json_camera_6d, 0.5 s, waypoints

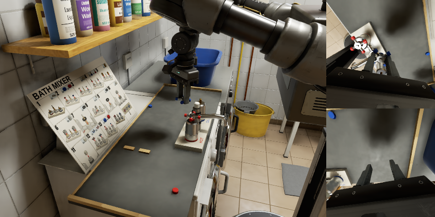R 118 -145 1209, 1 88 47, 16 -46 87, 50. L 74 -37 903, 1 88 47, -51 -40 76, 29. Base. Camera 1407, -1 -88 -47
{"right": {"position": [0.118, -0.145, 1.209], "rotation": [-0.986, -0.071, 0.148, 0.164, -0.463, 0.871], "gripper": 0.050}, "left": {"position": [0.074, -0.037, 0.903], "rotation": [-0.860, 0.245, -0.448, -0.510, -0.399, 0.762], "gripper": 0.029}, "base": [0.000, 0.000, 0.000]}

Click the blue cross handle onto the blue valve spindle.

{"right": {"position": [0.118, -0.145, 1.210], "rotation": [-0.986, -0.071, 0.148, 0.164, -0.463, 0.871], "gripper": 0.050}, "left": {"position": [0.146, -0.070, 0.967], "rotation": [-0.894, 0.221, -0.391, -0.449, -0.417, 0.790], "gripper": 0.020}, "base": [0.000, 0.000, 0.000]}
